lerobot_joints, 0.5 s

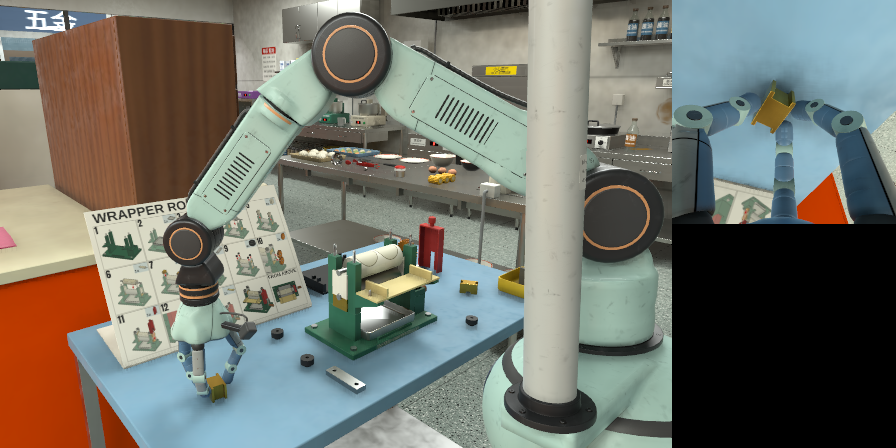R joints -42 50 90 -6 37 -37, 406 375 28, 0 0 -100, 11 99 0, 26, tips 0 -33 147, 14 8 147, -11 7 148. Torso joints 310. Base. Camera -285 672 501, 74 -61 -27, -64 -77 0
{"j1.pos": -41.7, "j2.pos": 49.5, "j3.pos": 89.6, "j4.pos": -6.0, "j5.pos": 37.1, "j6.pos": -37.4, "grip.pos": 18, "thumb_x.pos": 0.0, "thumb_y.pos": -33.2, "thumb_z.pos": 146.8, "index_x.pos": 14.0, "index_y.pos": 8.1, "index_z.pos": 147.0, "middle_x.pos": -11.0, "middle_y.pos": 6.7, "middle_z.pos": 147.5, "t1.pos": 310.4, "forward.pos": 0.0, "left.pos": 0.0, "turn_left.pos": 0.0}

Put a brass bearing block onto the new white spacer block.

{"j1.pos": -41.7, "j2.pos": 49.5, "j3.pos": 89.6, "j4.pos": -6.0, "j5.pos": 37.1, "j6.pos": -37.4, "grip.pos": 14, "thumb_x.pos": 0.0, "thumb_y.pos": -33.6, "thumb_z.pos": 147.1, "index_x.pos": 4.4, "index_y.pos": 2.6, "index_z.pos": 146.5, "middle_x.pos": -12.1, "middle_y.pos": 6.8, "middle_z.pos": 146.4, "t1.pos": 310.5, "forward.pos": -0.1, "left.pos": 0.1, "turn_left.pos": 0.0}
